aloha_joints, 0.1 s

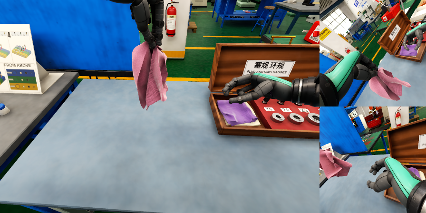R joints 85 84 -84 115 137 -30 14, 487 -179 174, -11 86 -50, 99 12 -1, 26, tips 15 26 124, 23 68 125, 6 67 125, -10 40 66, -22 39 59. L joints 99 45 -59 115 74 -76 35, 496 44 324, 21 -14 -97, -79 55 -26, 0, tips 15 -37 126, 24 -50 126, 4 -49 126, -10 -43 56, -22 -42 51. Torso joints 229. Base. Head 4 36. Camera 149 6 444, 72 6 -70, 7 -100 -1
[1.730, 0.784, -1.032, 2.011, 1.290, -1.325, 0.619, 0.00, 0.015, -0.037, 0.126, 0.024, -0.050, 0.126, 0.004, -0.049, 0.126, -0.010, -0.043, 0.056, -0.022, -0.042, 0.051, 1.485, 1.463, -1.467, 1.999, 2.383, -0.532, 0.244, 0.27, 0.015, 0.026, 0.124, 0.023, 0.068, 0.125, 0.006, 0.067, 0.125, -0.010, 0.040, 0.066, -0.022, 0.039, 0.059, 0.229, 0.000, 0.000, 0.000, 0.071, 0.627]

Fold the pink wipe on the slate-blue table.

[1.717, 0.788, -1.021, 1.996, 1.321, -1.303, 0.560, 0.00, 0.017, -0.060, 0.117, 0.021, -0.039, 0.122, 0.005, -0.038, 0.120, -0.010, -0.042, 0.057, -0.021, -0.042, 0.051, 1.481, 1.454, -1.464, 1.994, 2.399, -0.534, 0.232, 0.28, 0.015, 0.026, 0.124, 0.023, 0.067, 0.125, 0.006, 0.067, 0.125, -0.010, 0.040, 0.066, -0.021, 0.039, 0.059, 0.229, 0.000, 0.000, 0.000, 0.070, 0.627]
